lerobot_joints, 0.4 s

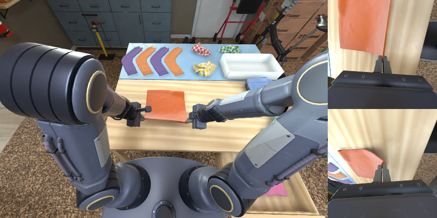R joints -30 22 -27 136 41 10 53, 369 -124 914, 29 30 -91, -96 5 -29, 2. L joints -60 35 -60 135 67 22 -147, 369 130 915, 29 -21 -94, -96 -3 -29, 3. Torso joints 528. Base. Camera 42 2 1528, 54 2 -84, 3 -100 0
{"right_j1.pos": -29.8, "right_j2.pos": 22.3, "right_j3.pos": -27.4, "right_j4.pos": 135.5, "right_j5.pos": 41.2, "right_j6.pos": 10.4, "right_j7.pos": 52.9, "right_grip.pos": 2, "left_j1.pos": -60.0, "left_j2.pos": 34.5, "left_j3.pos": -60.5, "left_j4.pos": 135.2, "left_j5.pos": 66.8, "left_j6.pos": 21.8, "left_j7.pos": -146.5, "left_grip.pos": 2, "t1.pos": 527.5, "forward.pos": 0.0, "left.pos": 0.0, "turn_left.pos": 0.0}

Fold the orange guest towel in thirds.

{"right_j1.pos": -23.1, "right_j2.pos": 23.1, "right_j3.pos": -20.7, "right_j4.pos": 138.6, "right_j5.pos": 44.3, "right_j6.pos": 7.1, "right_j7.pos": 49.0, "right_grip.pos": 0, "left_j1.pos": -55.7, "left_j2.pos": 34.0, "left_j3.pos": -55.1, "left_j4.pos": 138.2, "left_j5.pos": 70.9, "left_j6.pos": 18.6, "left_j7.pos": -151.4, "left_grip.pos": 0, "t1.pos": 527.1, "forward.pos": 0.1, "left.pos": 0.0, "turn_left.pos": 0.0}
